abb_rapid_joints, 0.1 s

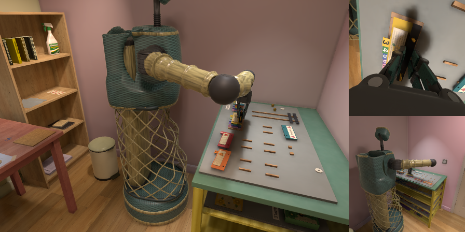R joints 88 43 81 122 -96 -82 -5, 599 -88 77, 0 0 -100, 99 -10 0, 18. Torso joints 707. Base. Camera 470 -1342 632, -20 88 -43, 97 23 0
MoveAbsJ [88.3,42.7,81.3,121.7,-96.3,-82.2,-4.5], vmax, fine, tool0;
g_MoveTo 17.5;
Set_torso [706.9];
Set_base [0.0,0.0,0.0];

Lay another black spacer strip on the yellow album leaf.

MoveAbsJ [88.1,42.7,81.1,121.7,-96.6,-82.0,-4.4], vmax, fine, tool0;
g_MoveTo 8.6;
